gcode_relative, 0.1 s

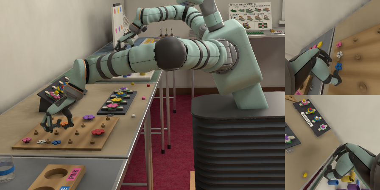R 548 -265 152, 0 0 -100, 98 18 0, 17, tips 14 18 90, 14 60 91, 6 36 62. L 627 462 42, 0 -1 -100, -78 -63 0, 21, tips 14 -16 91, 14 -62 91, 5 -37 62. Base. Camera 205 1478 453, 15 -95 -28, -99 -14 -4

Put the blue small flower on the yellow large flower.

T1 G91 G1 X0.0 Y0.0 Z0.0 A0.0 B0.0 C0.0 S17.2
T2 G91 G1 X0.4 Y3.0 Z-0.7 A0.1 B0.1 C0.5 S20.3
